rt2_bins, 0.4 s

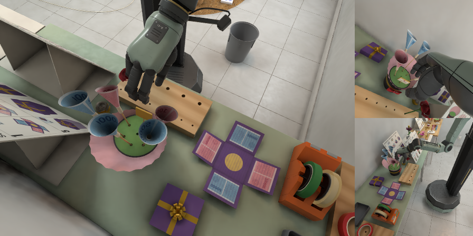R 658 81 962, 13 -17 -98, 87 -45 19, 50, tips 19 22 149, 31 91 150, 8 91 150, -13 48 80. Camera 944 165 1369, -46 -2 -89, -11 99 4

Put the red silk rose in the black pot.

0 96 116 148 146 136 74 130 128 128 128 128 128 128 128 128 128 128 128 128
